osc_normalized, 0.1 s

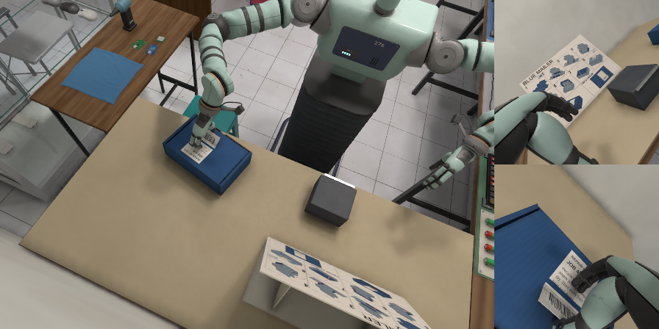R 582 -356 90, -18 3 -98, 94 -30 -18, 48, tips 12 8 104, 17 69 105, 4 68 105. L 459 299 171, 20 -24 -95, -93 25 -26, 75, tips 13 5 105, 18 -83 105, 3 -83 105. Base. Camera 1036 -100 905, -46 -11 -88, -39 92 9

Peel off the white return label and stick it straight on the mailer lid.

[-0.028, 0.002, 0.005, 0.022, -0.003, 0.043, -0.44, -0.003, -0.045, 0.000, 0.000, 0.034, 0.003, 0.000, 0.044, 0.003, 0.000, 0.000, 0.000, 0.000, 0.000, 0.000, -0.85, 0.000, 0.000, 0.000, 0.000, 0.000, 0.000, 0.000, 0.000, 0.000, 0.000, 0.000, 0.000]
